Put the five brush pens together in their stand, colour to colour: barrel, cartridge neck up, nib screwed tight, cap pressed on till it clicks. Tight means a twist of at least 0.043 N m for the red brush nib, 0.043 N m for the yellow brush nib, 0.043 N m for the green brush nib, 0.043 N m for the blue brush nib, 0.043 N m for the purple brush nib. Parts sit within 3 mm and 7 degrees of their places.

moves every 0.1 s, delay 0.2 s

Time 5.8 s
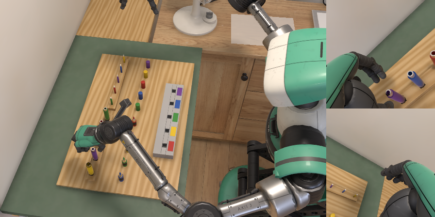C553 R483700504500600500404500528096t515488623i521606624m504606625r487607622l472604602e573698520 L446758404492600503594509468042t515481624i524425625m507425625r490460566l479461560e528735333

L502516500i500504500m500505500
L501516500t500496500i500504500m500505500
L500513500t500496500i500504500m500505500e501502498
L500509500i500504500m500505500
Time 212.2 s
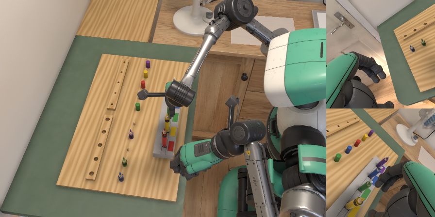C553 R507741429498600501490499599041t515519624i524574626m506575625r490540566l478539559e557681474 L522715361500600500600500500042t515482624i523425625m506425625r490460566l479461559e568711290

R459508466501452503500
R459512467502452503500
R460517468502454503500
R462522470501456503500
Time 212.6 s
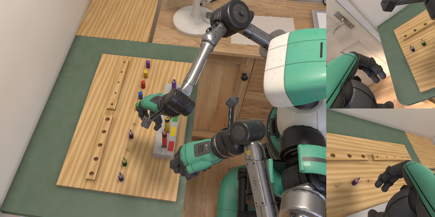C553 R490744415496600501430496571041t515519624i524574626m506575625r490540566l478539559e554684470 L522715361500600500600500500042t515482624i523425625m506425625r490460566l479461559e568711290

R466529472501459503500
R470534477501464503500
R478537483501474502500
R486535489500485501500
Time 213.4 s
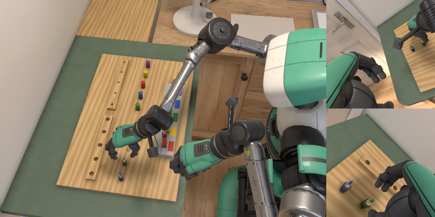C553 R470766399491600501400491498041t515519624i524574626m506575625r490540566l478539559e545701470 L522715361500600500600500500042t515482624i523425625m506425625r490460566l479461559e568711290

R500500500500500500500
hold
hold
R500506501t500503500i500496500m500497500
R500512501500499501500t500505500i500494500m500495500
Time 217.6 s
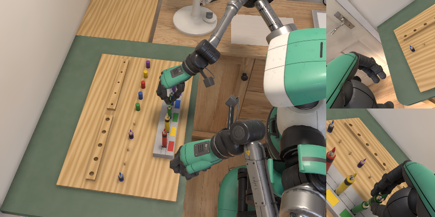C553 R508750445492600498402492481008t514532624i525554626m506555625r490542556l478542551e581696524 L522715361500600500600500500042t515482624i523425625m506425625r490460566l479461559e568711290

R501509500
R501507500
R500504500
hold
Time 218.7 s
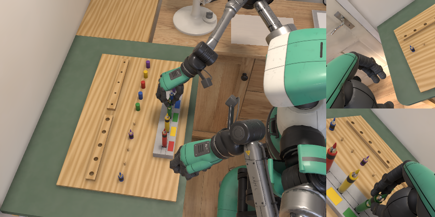C553 R508754445494600495402493481008t514532624i525554626m506555625r490542556l478542551e581699525 L522715361500600500600500500042t515482624i523425625m506425625r490460566l479461559e568711290

R500504500
R500504500
hold
Rt502510497
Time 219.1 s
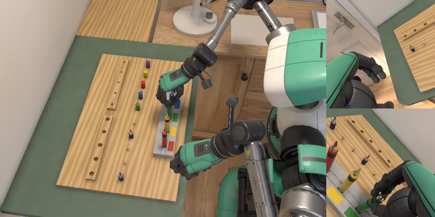C553 R508755445494600495402493481008t514532624i525554626m506555625r490542556l478542551e580699525 L522715361500600500600500500042t515482624i523425625m506425625r490460566l479461559e568711290

Rt502511497i498493498r500501500
R500501500500503500500t502512496m500496498
R500501500500521500500i497492497
R501501500500542499500e476476471
R500501499501554500500
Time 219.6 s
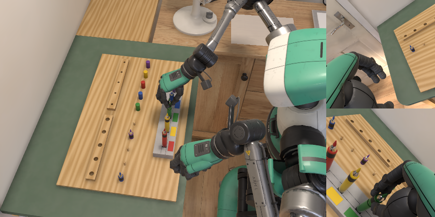C553 R508756445494600495401493485007t515533624i525554626m506555625r490543556l478542551e580699525 L522715361500600500600500500042t515482624i523425625m506425625r490460566l479461559e568711290

R499501499501558501500
R500500499501559501500e463481444
R500500500501559501500
R501500500502558501500e474487442
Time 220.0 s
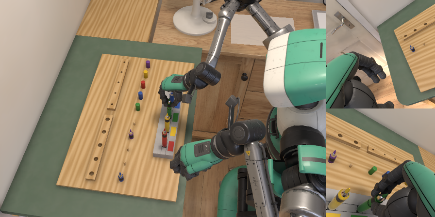C553 R508756445491600501417492555007t514532624i524554626m506555625r490543556l478542551e568690510 L522715361500600500600500500042t515482624i523425625m506425625r490460566l479461559e568711290

R501500499501558501500e483484440
R501500499501559501500e486491447
R500500499501559501500
R500500500501558501500
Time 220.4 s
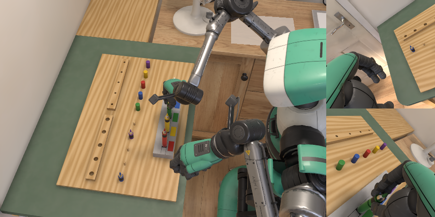C553 R508755446493599508484491598007t514532624i524554626m506555625r490543556l478542551e558684487 L522715361500600500600500500042t515482624i523425625m506425625r490460566l479461559e568711290

R500500500500558502500e485518482
R500500500500558502500e490514487
R501500500500557502500e493510493
R501500500500557503500
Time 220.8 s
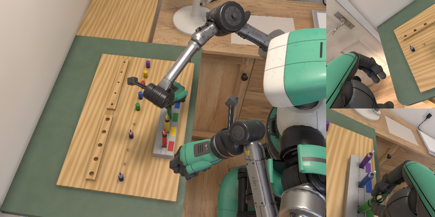C553 R508755446499599512562491578007t514532624i524554626m506555625r490543556l478542551e552689475 L522715361500600500600500500042t515482624i523425625m506425625r490460566l479461559e568711290

R500500500500558503500
R500500501500558503500e499513530
R500500501500558503500
R501500501499558503500
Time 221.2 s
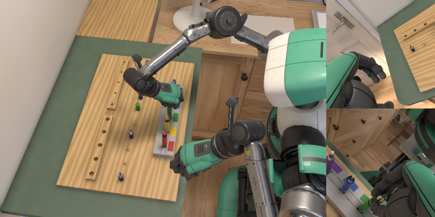C553 R509755445505599511599494508007t514532624i524554626m506555625r490543556l478542551e549693476 L522715361500600500600500500042t515482624i523425625m506425625r490460566l479461559e568711290

R501500501499558504500e521495549
R501500501500558504500e527498554
R500500501500558505500
R500501501499558505500e540496551
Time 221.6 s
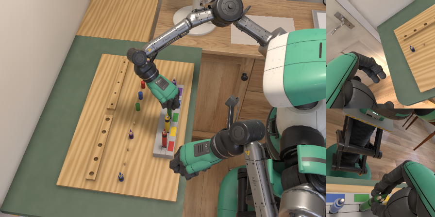C553 R509756445507600506574499433007t514532624i524554626m506555625r490543556l478542551e554694492 L522715361500600500600500500042t515482624i523425625m506425625r490460566l479461559e568711290

R501501501499557506500e543500548
R501501501500557506500e542505543
R501501500500555506500e540499531
R501500499499537505500
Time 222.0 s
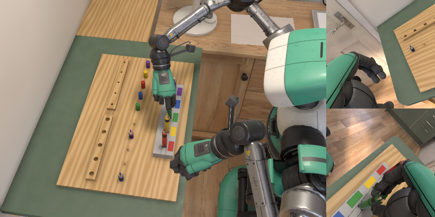C553 R509756445504600502503502400007t514532624i524554626m506555625r490543556l478542551e568692512 L522715361500600500600500500042t515482624i523425625m506425625r490460566l479461559e568711290

R501500499499516503500
hold
hold
hold
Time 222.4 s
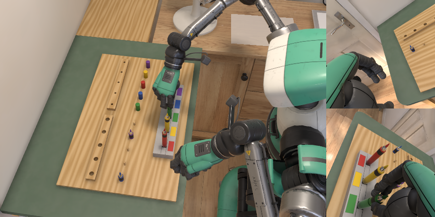C553 R509756445500600501459501409007t514532624i524554626m506555625r490543556l478542551e579691520 L522715361500600500600500500042t515482624i523425625m506425625r490460566l479461559e568711290

R501500500500501500500t501509498i499494498m500497499
R500501500500503500500t500504499i500498499m500499499e501501502
Rt500499500i500501500m500501500e501503503
R500501500500497500500t500499500
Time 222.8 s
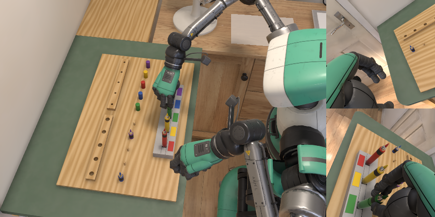C553 R509756445500600500459500409008t514532624i524554626m506556625r490543556l478542551e580691520 L522715361500600500600500500042t515482624i523425625m506425625r490460566l479461559e568711290

R501501500501478500500t500498500i499502500m500502500
R500500501501458500500t500498500i499502500m500503500
R500500501500446500500t500495500i500506500m500507500r500499501l500500501
R500499500500443500500t501494500i500512499m500509500r500498503l500498504
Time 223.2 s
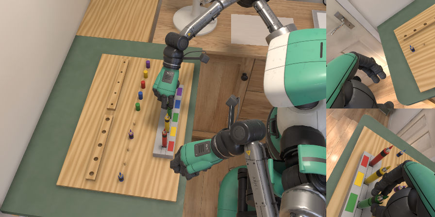C553 R509756445500600501475501403012t514530624i524556626m506557625r490543556l478542551e578694520 L522715361500600500600500500042t515482624i523425625m506425625r490460566l479461559e568711290

R501498499500443500500t501496500i500510499r500497504l501497504
R501498499500443500500t501499500r500499506l500499503
R501499500500443499500t500502500r500499504l501498503e466504458
R500500500501443499500l501498503
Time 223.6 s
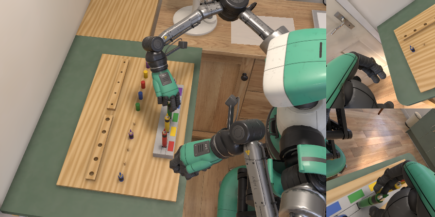C553 R509756445499600501552501414027t515525624i523566625m506566625r490541559l478540554e563702513 L522715361500600500600500500042t515482624i523425625m506425625r490460566l479461559e568711290

R500500500501443500500r500500502l501499503
R500500500501443501500t500501500r500500502e483491460
R500499500501442501500r500500502e493475459
R500498500502443501500r500500502l500500501e497473463
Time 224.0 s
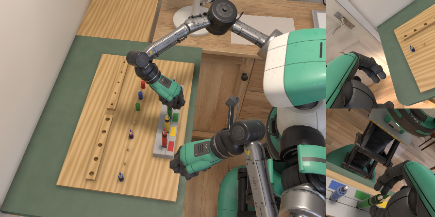C553 R509756445500600499598500478026t515526624i523567625m506567625r490540563l479538558e551704497 L522715361500600500600500500042t515482624i523425625m506425625r490460566l479461559e568711290

R499498501502443501500l500500501e500480474
R499499501502443501500l500500501
R499499501501443501500e505486495
R499500500501443500500
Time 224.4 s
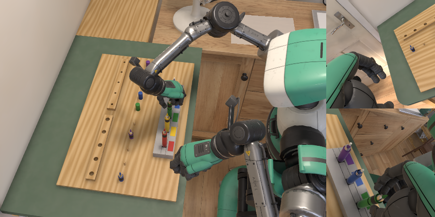C553 R509756445500600500583500555025t515527624i523567625m506567625r490540566l479539559e549696483 L522715361500600500600500500042t515482624i523425625m506425625r490460566l479461559e568711290

R499499500501443500500i500499500e514478505
R499499500501443500500
R500499500500443500500
R500500500500443500500
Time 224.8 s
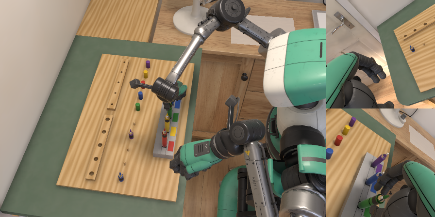C553 R508756446500600501518499598025t515527624i523567625m506567625r490540566l479539559e553690484 L522715361500600500600500500042t515482624i523425625m506425625r490460566l479461559e568711290

R500500500500444501500
R500501500500444500500e524500540
R500500500500444500500
R501500500500443500500
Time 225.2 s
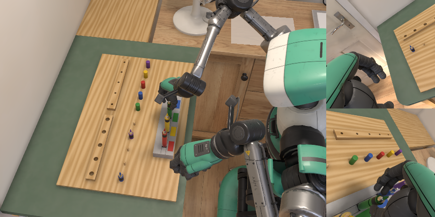C553 R508756445500600501442499581025t515527624i523566625m506567625r490540566l479539559e560686496 L522715361500600500600500500042t515482624i523425625m506425625r490460566l479461559e568711290

R501500500500443500500
R501500500500444500500e529524542
R500500500500446500500
R500500500499449500500
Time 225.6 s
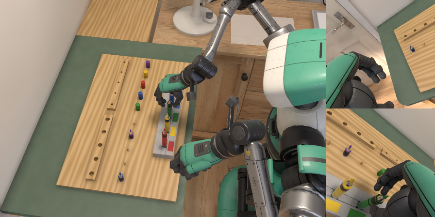C553 R508756445500600501401500514025t515527624i523566625m506567625r490540566l479539559e571691514 L522715361500600500600500500042t515482624i523425625m506425625r490460566l479461559e568711290

R500500501499465500500e513517516
R499500501499485500500
R499500500499497500500
hold
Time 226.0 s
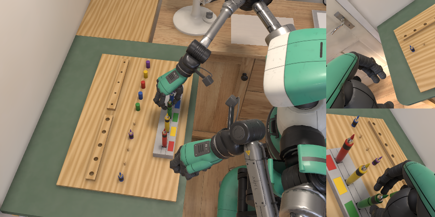C553 R508756445499600501410500456025t515527624i523566625m506567625r490540566l479539559e579700525 L522715361500600500600500500042t515482624i523425625m506425625r490460566l479461559e568711290

hold
R501499501500499500500t500504500i500496500m500496500
R502498501500497500500
R502497500
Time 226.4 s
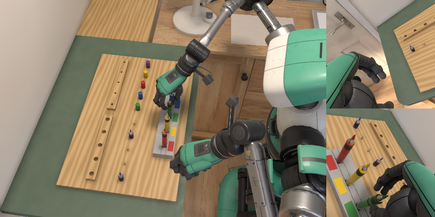C553 R508756445499600501411500455025t515527624i523566625m506567625r490540566l479539559e580700525 L522715361500600500600500500042t515482624i523425625m506425625r490460566l479461559e568711290

Rt500503500i500496500m500496500
Rt500503500i500496500m500496500
Rt500503500i500496500
Rt500503500i500496500m500496500
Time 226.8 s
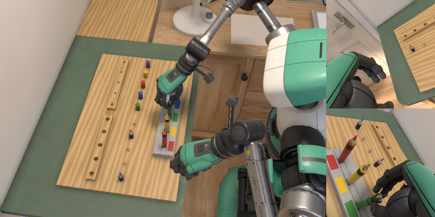C553 R509755445499600501412500453015t515531624i523561625m506562625r490540566l479539559e580701525 L522715361500600500600500500042t515482624i523425625m506425625r490460566l479461559e568711290

Rt500499500i500496500m500496500
R500500500500516499500i500501500
R500501500500535499500t501504499i500499500m500500499
R500500499500549500500t501511497i500498499m500500499r500500498l500501498e482474475
R500499499500555501500t502514496i499495498m500498498r500500497l501500497
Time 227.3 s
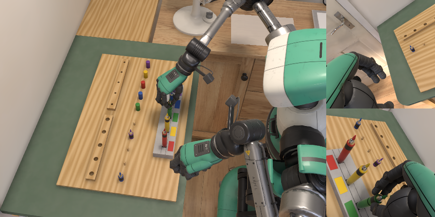C553 R509755445500600501409500459012t515531624i524557625m506557625r490540566l479539559e580700525 L522715361500600500600500500042t515482624i523425625m506425625r490460566l479461559e568711290

R500499499500557501500t501511497i499494498l501501497
R499499499500557500500i498493498m500495498r500500497l501501497e469477452
R499499499501557500500r500500497
R500499499501557500500l500500498
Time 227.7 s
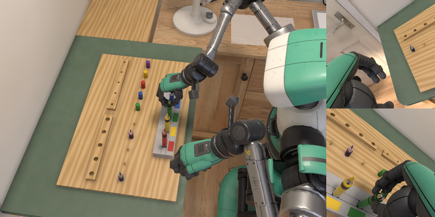C553 R509756445500600500405500530009t515535624i524559625m506559625r490540563l479539557e571690513 L522715361500600500600500500042t515482624i523425625m506425625r490460566l479461559e568711290

R500499499500557499500r500500497l500500498e475497455
R500499500500557499500e483493455
R500499500500557499500t502510497r500501497l500501498e486495458
R500499499500557500500
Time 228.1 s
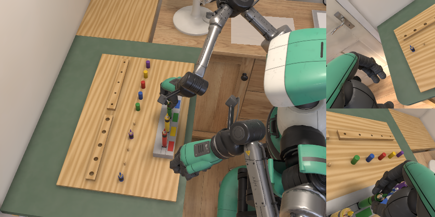C553 R508755445499600500455500589009t515534624i523558626m506558624r490540560l479540554e560686494 L522715361500600500600500500042t515482624i523425625m506425625r490460566l479461559e568711290

R500499499500556500500
R501500500500556500500r499501498l500501499
R500500501500556500500e490513491
R500500501500556500500
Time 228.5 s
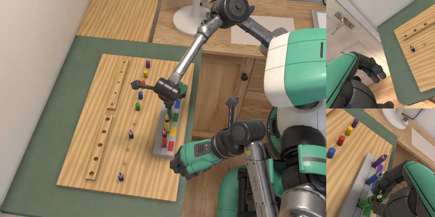C553 R508755445499600500534500594009t515534624i523558626m506558624r490541557l479541552e554687481 L522715361500600500600500500042t515482624i523425625m506425625r490460566l479461559e568711290

R500499500499556500500
R501500501499556500500
R501500501499557500500
R501500501499557500500
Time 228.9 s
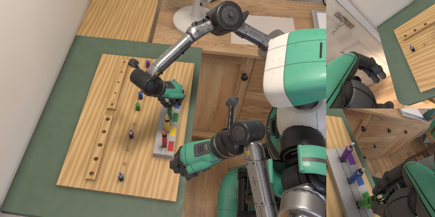C553 R508755445499600501591500542009t515534624i523558626m506558624r490542556l478542551e551692480 L522715361500600500600500500042t515482624i523425625m506425625r490460566l479461559e568711290

R501499501499556500500
R501500501499556500500
R501500501500556500500e525501546
R501500501500557501500
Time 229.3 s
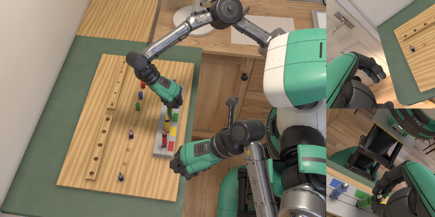C553 R509755445500600501593501464009t515534624i523558626m506558624r490542556l478542551e554693491 L522715361500600500600500500042t515482624i523425625m506425625r490460566l479461559e568711290

R501500501499557501500e535499545
R501499500499556501500e538499541
R501500500500556501500e537505538
R501500500500556501500e536502531
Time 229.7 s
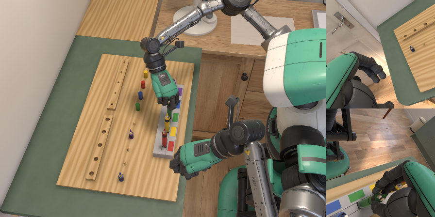C553 R509756445500600502539501408009t515534624i523558626m506558624r490542556l478542551e565692508 L522715361500600500600500500042t515482624i523425625m506425625r490460566l479461559e568711290

R501499499499542502500
R501498499499521502500
hold
hold
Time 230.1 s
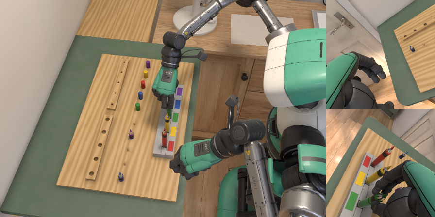C553 R509756445500600501468501405009t515534624i523558626m506558624r490542556l478542551e578692520 L522715361500600500600500500042t515482624i523425625m506425625r490460566l479461559e568711290

Ri499493497m500497499r500501500
hold
Rt501507498i499495498m500498499
R501500499500502500500t500502500i499499500m500499500e501503502
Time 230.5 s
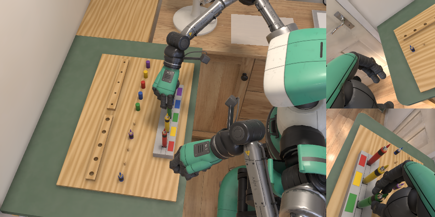C553 R509756445500600501463500407009t515534624i524558625m506558624r490542556l478542551e579691520 L522715361500600500600500500042t515482624i523425625m506425625r490460566l479461559e568711290

R500500499500503500500t500499500i500501501m500501500r500499500e501504503
R500500500500503500500t500499500i500502500m500501500
R500499500500498500500t500498500i500502500m500502500
R501499500500478500500t500498500i500502500m500503500
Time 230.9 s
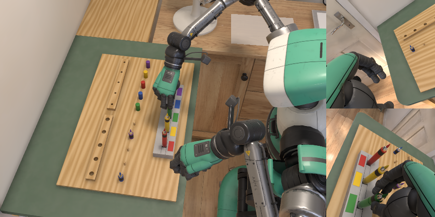C553 R509756445500600501461500408011t515533624i524559626m506558625r490542556l478542551e579692520 L522716361500600500600500500042t515482624i523425625m506425625r490460566l479461559e568711290

R500499500501457500500t500494500i500507500m500506500r500500501l500499501
R499500500500446500500t500495500m500506500r500499504l500500503
R499500500500444499500l500499503
R500499499500443499500r500499507l501497504
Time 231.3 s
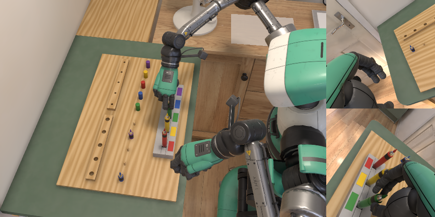C553 R509756445499600501488501401017t515530624i524562626m506562625r490541557l478542551e574697520 L523715361500600500600500500042t515482624i523425625m506425625r490460566l479461559e568711290

R501499499500443500500l501498505
R501499499500443500500m500501500r500500504l500500503e468502458
R500500500501443500500r500500502l500501503
R500500499501443500500r500500502l500500502
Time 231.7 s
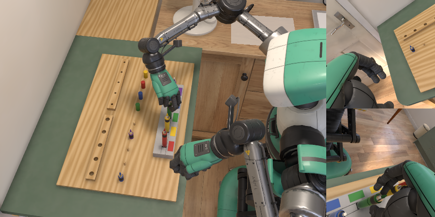C553 R509756445499600500563501422025t515527624i524567626m506566625r490540563l479539556e559703508 L522715361500600500600500500042t515482624i523425625m506425625r490460566l479461559e568711290

R500500499501444500500e484494461
R499499499502444501500e493478460
R500499500502443501500e499473465
R500499500502443501500e502478475
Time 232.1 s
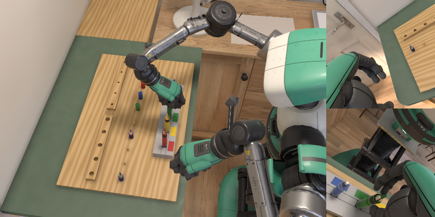C553 R509756445500600499600500490026t515527624i524567626m506567625r490540566l478539559e550703492 L522715361500600500600500500042t515482624i523425625m506425625r490460566l479461559e568711290

R500500500501443500500
R500499501501443500500e507485497
R500500500501444501500
R500499500501444501500e514480509
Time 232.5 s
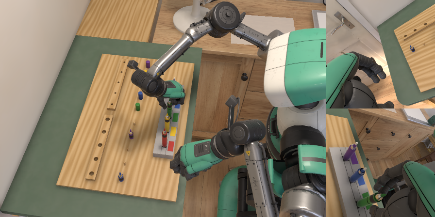C553 R508755445500600500576500565026t515527624i524567626m506567625r490540566l478539560e550695482 L522715361500600500600500500042t515482624i523425625m506425625r490460566l479461559e568711290

R500499500500444500500
R501499501501444500500e518485523
R501500500500444500500
R501500500500443500500
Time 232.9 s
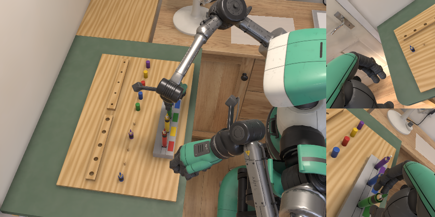C553 R508755445500600501507499600026t515527624i524567626m506567625r490540566l478539560e555688485 L522715361500600500600500500042t515482624i523425625m506425625r490460566l479461559e568711290

R500500500500444500500e524500541
R501500501500444500500
R501500501500444500500
R501500501500444500500e530520547
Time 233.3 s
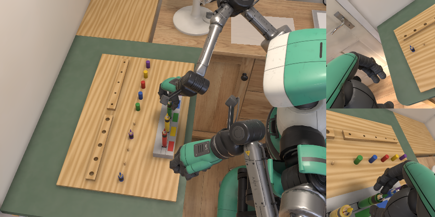C553 R508756445500600500433500574026t515527624i524567626m506567625r490540566l478539560e563686500 L522715361500600500600500500042t515482624i523425625m506425625r490460566l479461559e568711290

R500500501500444500500
R500500501500446500500
R500501501499449500500
R499500501499465501500e514517517
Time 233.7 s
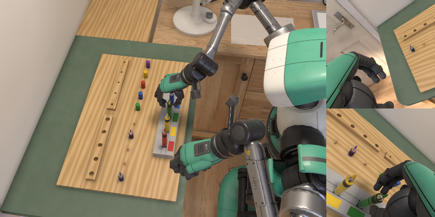C553 R509756445500600501400500504026t515527624i524567626m506567625r490540566l478539560e574693518 L522715361500600500600500500042t515482624i523425625m506425625r490460566l479461559e568711290

hold
R499499500499497500500
R500500500
hold
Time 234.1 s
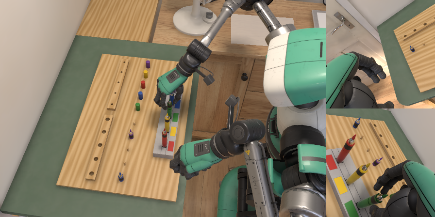C553 R509756445498600501411499455026t515527624i524567626m506567625r490540566l478539560e580700525 L522715361500600500600500500042t515482624i523425625m506425625r490460566l479461559e568711290

hold
hold
R500500501500498499500t500504500i500494500m500496500
R500500501500497499500t500505500
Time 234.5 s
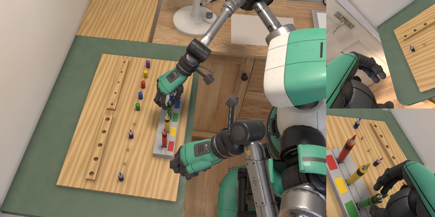C553 R509756445499600501411499455026t515527624i524567626m506567625r490540566l478539560e580700525 L522715361500600500600500500042t515482624i523425625m506425625r490460566l479461559e568711290

Ri500494499m500496500
R500499500500499500500t500504500i500494499m500496500
Rt500504500i500494500m500496500
Rt500504500i500496500m500496500
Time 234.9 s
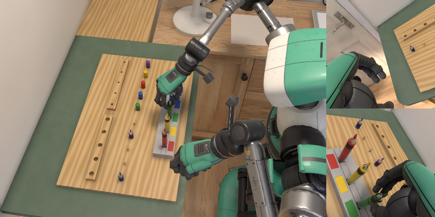C553 R509756445500600501412500453017t515531624i524562626m506563625r490540566l478539560e580701526 L522715361500600500600500500042t515482624i523425625m506425625r490460566l479461559e568711290

Rt500499500i500501500m500496500
R500500500500503500500m500495500
R500500500500520500500t501503499i499498499m500500499
R500500500500539500500t501510498i499495499m500500499r500500498l501500499
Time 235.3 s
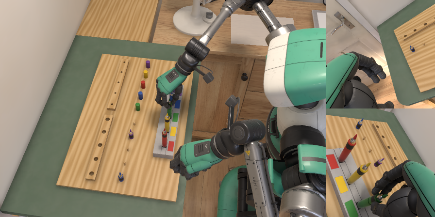C553 R509756445500600501412500452011t515533625i524558626m506559625r490540566l478539560e580701526 L522715361500600500600500500042t515482624i523425625m506425625r490460566l479461559e568711290

R500500499500551500500r500500497l501500497e481473474
R500499498500555500500t501509498i499495499m500498499
R500499499501557500500t502509497i499493498m500496498r500500497
R499500499501557500500t502510497m500495498r500500497l501500498e469478451
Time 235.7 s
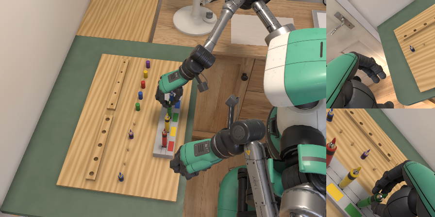C553 R509756445500600500400500495010t514534624i524559626m506559625r490540565l479539558e576695520 L522715361500600500600500500042t515482624i523425625m506425625r490460566l479461559e568711290

R499499499501557500500t502511496i498492497l501501498
R500499500501557500500t502511497r500500497l500501498
R501499500500557500500r500500497l500500498
R501500499500557499500i499493498l500500498e482495456
